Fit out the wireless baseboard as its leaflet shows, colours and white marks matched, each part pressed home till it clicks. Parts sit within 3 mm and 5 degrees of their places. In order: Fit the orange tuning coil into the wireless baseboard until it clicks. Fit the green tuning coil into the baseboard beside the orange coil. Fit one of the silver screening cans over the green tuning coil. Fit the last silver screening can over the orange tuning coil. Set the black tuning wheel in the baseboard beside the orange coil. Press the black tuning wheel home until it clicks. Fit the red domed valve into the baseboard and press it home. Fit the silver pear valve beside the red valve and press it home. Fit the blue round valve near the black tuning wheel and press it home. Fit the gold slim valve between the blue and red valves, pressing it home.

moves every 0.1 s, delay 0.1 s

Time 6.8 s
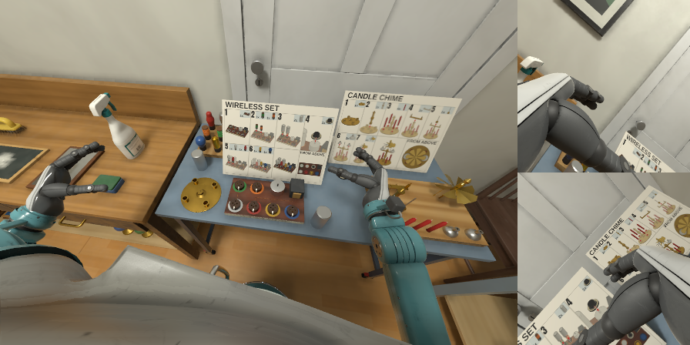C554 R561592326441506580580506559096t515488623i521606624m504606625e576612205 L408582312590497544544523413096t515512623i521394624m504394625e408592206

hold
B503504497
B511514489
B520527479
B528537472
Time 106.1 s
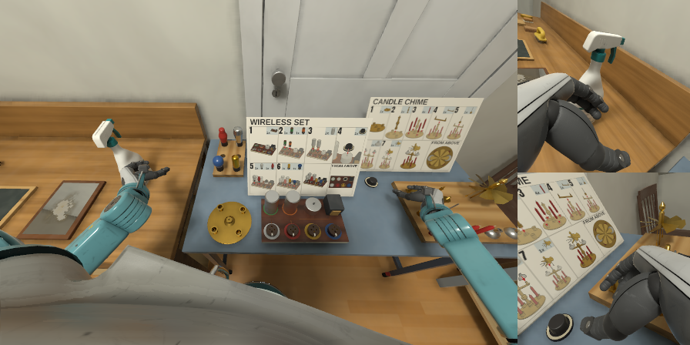C554 R628636331478564574596500528028t516517624i515577625m506543574e608597219 L418612336523553582596500473060t515491624i521415626m504416626e396594227

R489525529499501500500
R490523526
R492519522
R493517519
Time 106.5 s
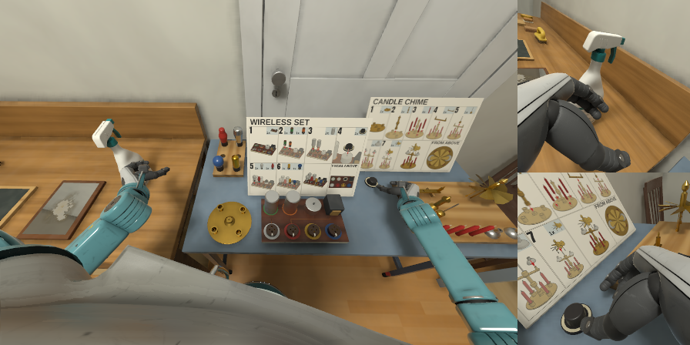C554 R624646343479565573596500528028t516517624i515577625m506543574e599600232 L418613336523553582596500473060t515491624i521415626m504416626e396594227

R494516518
R495514516
R496511514
R498507508
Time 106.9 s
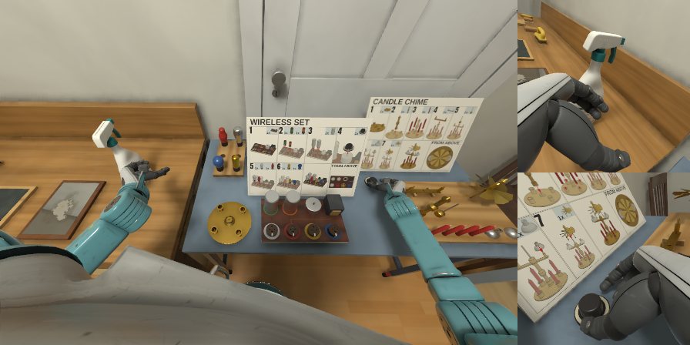C554 R621653350479565573596500528028t516517624i515577625m506543574e593600241 L418613336523553582596500473060t515491624i521415626m504416626e396594227

hold
hold
hold
hold
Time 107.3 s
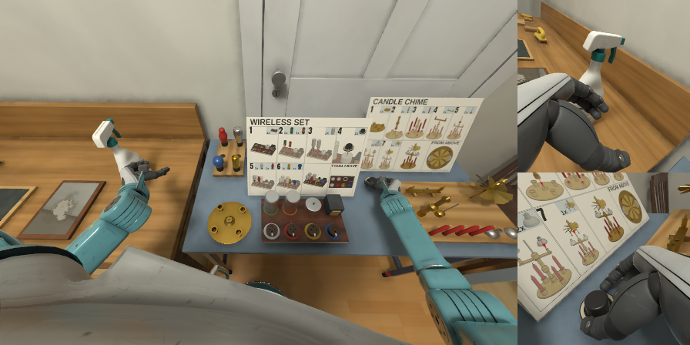C554 R621654351479565573596500527028t516517624i515577625m506543574e592600242 L418613336523553582596500473060t515491624i521415626m504416626e396594227

Rt500506500i500495500
Rt500511500i500490500
Rt500512500i500489500
Rt500511500i500489500
Rt500502499i500498499m500500499
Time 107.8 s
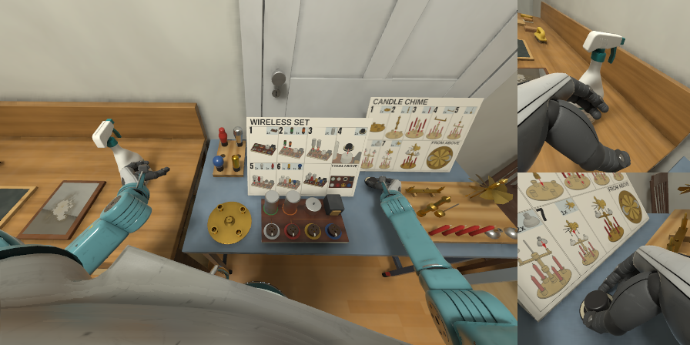C554 R621654351479565573596500527017t515525625i515570626m506543574e592600242 L418613336523553582596500473060t515491624i521415626m504416626e396594227

Rt500506498i501493498m500500497
Rt501511496i502489496
Rt501512497m500500497
Ri501488497m500500497
Rm500500497
Rm500500497
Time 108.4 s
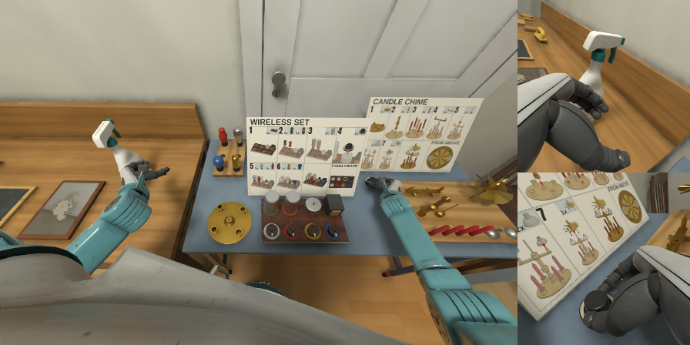C554 R621654351479565573596500527017t516524624i515570625m506543569e592600242 L418613336523553582596500473060t515491624i521415626m504416626e396594227

Rm500500497
hold
Rm500500497
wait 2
R500490500m500501498
R499480499
